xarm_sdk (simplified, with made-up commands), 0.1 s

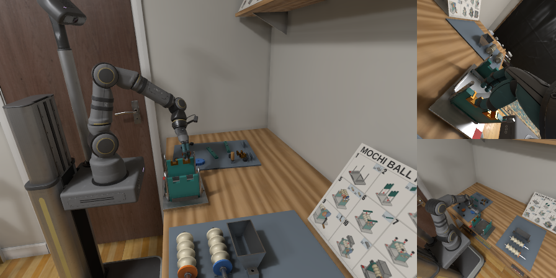R 385 -3 954, 2 -2 -100, 2 -100 2, 26, tips 13 20 105, 20 58 105, 6 58 105. Base. Camera 373 -955 1391, 11 92 -37, 99 -13 -5
arm.set_servo_cartesian([384.9, -3.1, 953.8, 178.7, -1.0, 1.3])
arm.set_gripper_position(269)
arm.move_thumb(12.7, 20.0, 104.8)
arm.move_index(20.4, 58.1, 105.4)
arm.move_middle(5.6, 58.2, 105.3)
base.move(0.0, 0.0, 0.0)

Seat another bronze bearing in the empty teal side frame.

arm.set_servo_cartesian([404.6, -7.7, 991.5, 177.4, -1.3, 0.5])
arm.move_thumb(12.6, 19.7, 104.8)
arm.move_index(20.4, 58.2, 105.3)
arm.move_middle(5.6, 57.6, 105.2)
